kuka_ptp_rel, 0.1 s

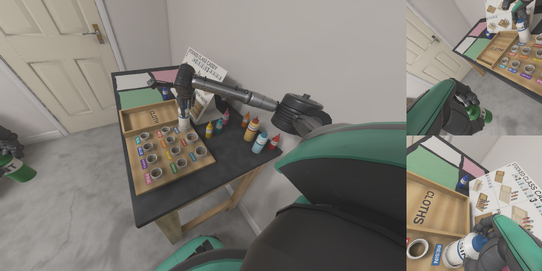R joints 70 54 -63 102 39 -87 72, 577 -281 122, 1 -2 -100, 86 -50 2, 45, tips 15 18 124, 21 78 125, 4 78 125, -12 73 122, -27 75 110. L joints 71 65 -45 129 74 -82 33, 443 169 246, 1 0 -100, -91 42 -1, 24, tips 15 -26 125, 21 -64 126, 4 -65 125, -12 -59 122, -28 -61 109. Torso joints 252. Base. Head -35 40. Camera 119 -48 487, 55 -43 -71, -56 -82 7

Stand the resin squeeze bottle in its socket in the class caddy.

R: GRIP(31.6)
R: SET_thumb({thumb_x -1.0, thumb_y -8.0, thumb_z 1.0})
R: SET_index({index_x 0.0, index_y 7.0, index_z 1.0})
R: SET_middle({middle_x 0.0, middle_y 2.0, middle_z 1.0})
L: GRIP(9.2)
